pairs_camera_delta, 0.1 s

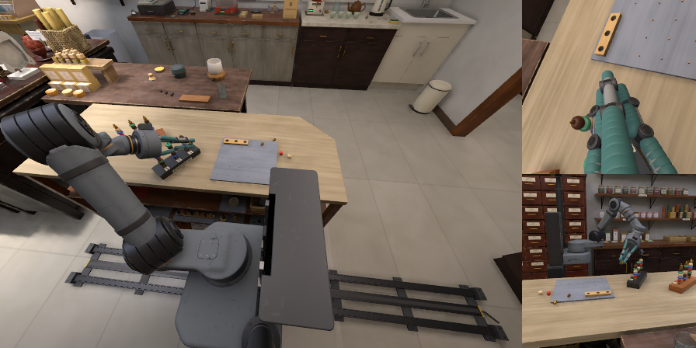R -305 -135 750, 61 -18 78, 73 50 -46, 16. Camera 661, 0 -59 -81

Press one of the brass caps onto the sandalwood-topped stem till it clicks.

position x=-48 y=+6 z=-21 rotation rx=+2.0 ry=+8.0 rz=-10.2 grip=-8
